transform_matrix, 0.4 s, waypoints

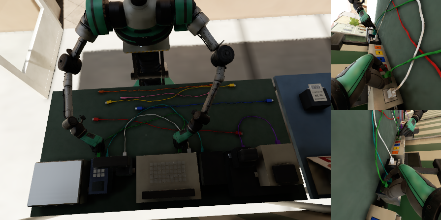R 642 -288 44, 67 -3 -75, 7 100 3, 5, tips 15 33 124, 15 63 126, 7 45 63, -10 43 56, -22 41 51. L 647 153 46, 61 -3 -79, -1 100 -5, 7, tips 15 -31 124, 15 -60 126, 7 -45 63, -10 -43 56, -22 -42 51. Base. Camera 845 80 1099, -37 1 -93, 7 100 -2
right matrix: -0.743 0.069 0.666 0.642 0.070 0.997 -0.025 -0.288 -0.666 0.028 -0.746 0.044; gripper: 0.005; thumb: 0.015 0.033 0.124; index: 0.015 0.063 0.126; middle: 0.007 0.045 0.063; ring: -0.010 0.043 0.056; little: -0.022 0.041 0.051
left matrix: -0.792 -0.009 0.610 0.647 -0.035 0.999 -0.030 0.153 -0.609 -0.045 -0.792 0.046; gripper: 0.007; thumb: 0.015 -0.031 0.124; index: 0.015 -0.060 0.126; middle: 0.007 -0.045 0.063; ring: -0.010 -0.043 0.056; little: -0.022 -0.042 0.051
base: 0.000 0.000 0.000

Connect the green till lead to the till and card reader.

right matrix: -0.742 0.069 0.667 0.649 0.070 0.997 -0.025 -0.287 -0.667 0.028 -0.745 0.043; gripper: 0.000; thumb: 0.016 0.043 0.121; index: 0.016 0.052 0.123; ring: -0.010 0.044 0.056
left matrix: -0.792 -0.009 0.610 0.652 -0.034 0.999 -0.030 0.151 -0.610 -0.045 -0.791 0.045; gripper: 0.000; thumb: 0.016 -0.042 0.121; index: 0.017 -0.049 0.122; middle: 0.006 -0.045 0.063; ring: -0.010 -0.043 0.057; little: -0.021 -0.041 0.052
